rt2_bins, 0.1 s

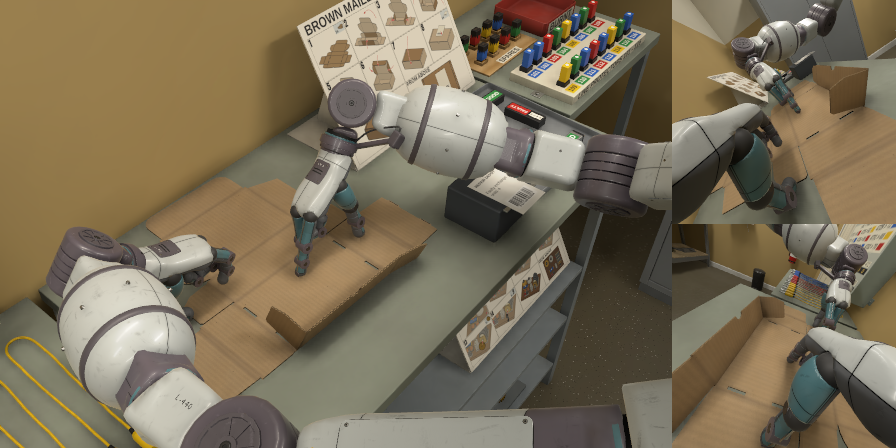R 771 -50 19, -19 2 -98, 12 99 0, 81, tips 22 -12 151, 22 124 154, 8 54 93. L 850 165 21, 0 -25 -97, 4 97 -25, 38, tips 22 -18 143, 22 -98 145, 8 -54 93. Base. Camera 141 670 952, 48 -56 -68, -76 -65 0

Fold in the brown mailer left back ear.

0 128 128 128 128 128 128 112 128 128 128 128 128 128 128 128 128 128 128 131 123 128 128 204 128 128 128 128 128 128 128 128 128 128 128 128
